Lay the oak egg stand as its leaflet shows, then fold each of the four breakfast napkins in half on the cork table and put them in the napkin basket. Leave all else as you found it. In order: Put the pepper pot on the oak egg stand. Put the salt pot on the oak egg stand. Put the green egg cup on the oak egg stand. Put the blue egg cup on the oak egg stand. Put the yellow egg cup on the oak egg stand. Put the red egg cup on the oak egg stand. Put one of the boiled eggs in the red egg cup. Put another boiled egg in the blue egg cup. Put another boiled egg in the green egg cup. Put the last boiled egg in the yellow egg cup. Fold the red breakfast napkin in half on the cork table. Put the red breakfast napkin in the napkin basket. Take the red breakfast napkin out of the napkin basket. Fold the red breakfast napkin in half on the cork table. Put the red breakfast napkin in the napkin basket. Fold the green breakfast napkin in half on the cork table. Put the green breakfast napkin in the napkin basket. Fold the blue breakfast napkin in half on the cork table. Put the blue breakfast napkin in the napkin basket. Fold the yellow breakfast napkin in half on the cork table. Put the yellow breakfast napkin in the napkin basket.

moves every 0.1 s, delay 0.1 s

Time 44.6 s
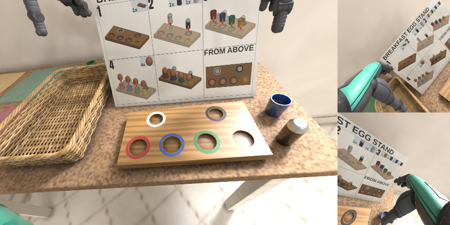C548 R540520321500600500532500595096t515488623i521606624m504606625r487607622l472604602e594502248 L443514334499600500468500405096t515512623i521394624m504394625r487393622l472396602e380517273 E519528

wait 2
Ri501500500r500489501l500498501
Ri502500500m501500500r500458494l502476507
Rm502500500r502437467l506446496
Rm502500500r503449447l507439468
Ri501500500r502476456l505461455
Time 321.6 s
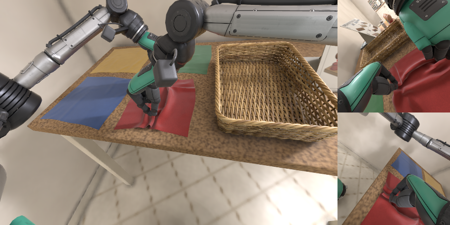C547 R477564313500600500403500523000t514542625i516552626m507544566r490542559l479541553e572520265 L486564351500600500403500523000t513458625i517448626m507456566r490458558l479459553e406535302 E522528

Rt501503498m500500503r500499502l500499502 Li501503499m500500504
Ri501497499m500500504r500499503l501499503 Lt502496498
Rt501505498i501496498l500500502 Ll501500501
Rt501501499i500501500m500500502r500500502l500500502 L500500499t502500499i500499500m500500501r500500501
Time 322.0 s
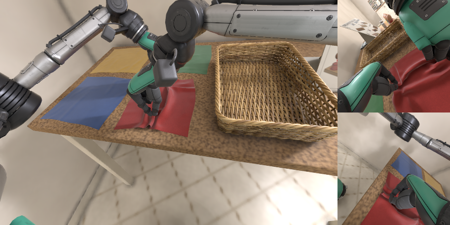C547 R477564313500600500403500523000t514540625i517551626m506544570r490541561l479540556e572520265 L486564351500600500403500523000t513459625i517448626m507456571r490459563l478460557e406536302 E522528

R500499501t500488501i498516503m500500502r500500502l500500502 L500499498t502513501i499486502m500500502r500500502l500500501
Rt500475500i498526502m500500504r500499503l501499503 L499499498t502524501i498474501m500500503l500500502
R499499501t500473500i498529501r500499503 L498499499t501528500i498473500r500500502
Rt500482499i499522499r500500502 L498499500t500519499i499482498
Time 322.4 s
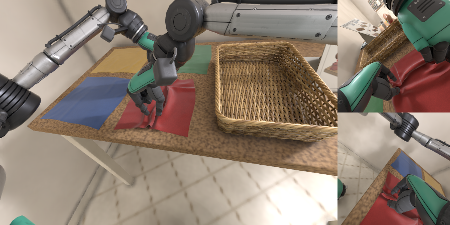C547 R477564313500600500403500523017t514524625i516568628m506544573r490540564l479539559e572520265 L486564350500600500403500523016t515475625i516430627m507456573r490459565l478460558e406535302 E522528

R499500500i499510498r500500501l500500501 L498500500t500509499r500501501l500501501
R499500500i500503498 L498500500
R499500500 Li499500500
R499500500 L498499500i500501500
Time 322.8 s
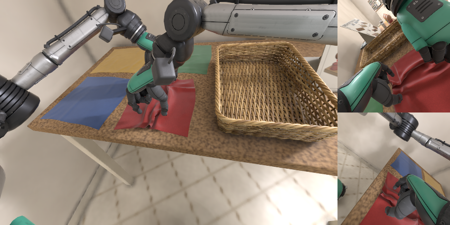C547 R476564313500600500403500523036t514512624i515582626m506544574r490540566l479539560e571520266 L485564350500600500403500523036t515488624i515418625m507456574r490460566l478461560e405536302 E522528

R499500500t501501500i500499500
R499500500i500499500 L499500500
R499501499 L499502500
R499503499 L499503500t500499500
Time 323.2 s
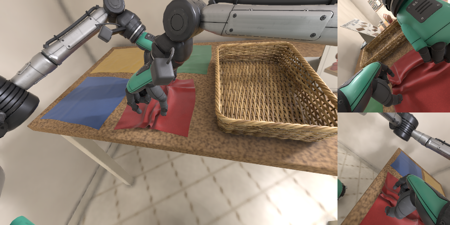C547 R476564313500600500403500523035t515512624i515581625m506544574r490540566l479539560e571520266 L485564350500600500403500523036t515488624i515419625m507456574r490460566l478461560e405536302 E522528

R500505499 L500505500
R500507500 L500507500
R500508500 L500508500e498499499
R500508500 L500508500
